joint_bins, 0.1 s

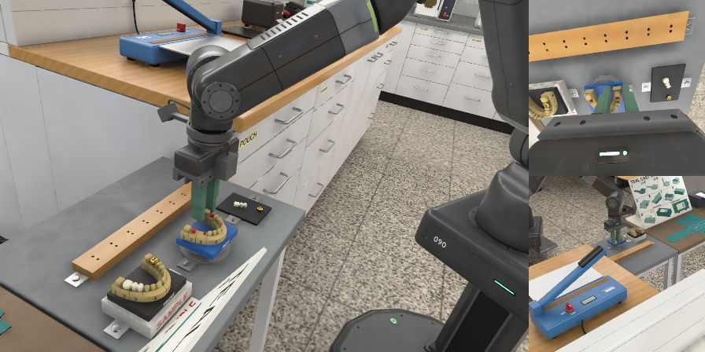R joints 21 54 71 0 56 -141, 584 -274 56, 0 0 -100, -87 -49 0, 21. Torso joints 410. Camera 826 195 429, -53 -69 -49, -83 53 14

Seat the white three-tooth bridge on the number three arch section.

128 126 127 128 130 131 49 128
